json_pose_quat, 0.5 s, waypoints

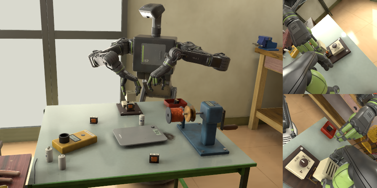R 531 -48 108, 8 5 -100, -47 88 1, 44, tips 15 18 124, 21 78 125, 4 77 125, -13 77 122, -28 74 109. L 441 88 124, -2 5 -100, -45 89 5, 49, tips 15 -15 124, 24 -79 125, 6 -79 125, -10 -40 66, -21 -39 60. Base. Camera 2018 308 607, -93 -18 -31, -20 98 4
{"right": {"position": [0.531, -0.048, 0.108], "rotation": [0.045, -0.244, 0.969, 0.016], "gripper": 0.044, "thumb": [0.015, 0.018, 0.124], "index": [0.021, 0.078, 0.125], "middle": [0.004, 0.077, 0.125], "ring": [-0.013, 0.077, 0.122], "little": [-0.028, 0.074, 0.109]}, "left": {"position": [0.441, 0.088, 0.124], "rotation": [0.004, 0.230, -0.973, -0.027], "gripper": 0.049, "thumb": [0.015, -0.015, 0.124], "index": [0.024, -0.079, 0.125], "middle": [0.006, -0.079, 0.125], "ring": [-0.010, -0.040, 0.066], "little": [-0.021, -0.039, 0.060]}, "base": [0.000, 0.000, 0.000]}

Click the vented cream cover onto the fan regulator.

{"right": {"position": [0.531, -0.050, 0.108], "gripper": 0.030, "thumb": [0.016, 0.061, 0.108], "index": [0.020, 0.052, 0.119], "middle": [0.005, 0.064, 0.122], "ring": [-0.012, 0.071, 0.121], "little": [-0.028, 0.073, 0.109]}, "left": {"position": [0.441, 0.086, 0.124], "rotation": [0.003, 0.230, -0.973, -0.027], "thumb": [0.015, -0.014, 0.125], "index": [0.024, -0.079, 0.126]}}
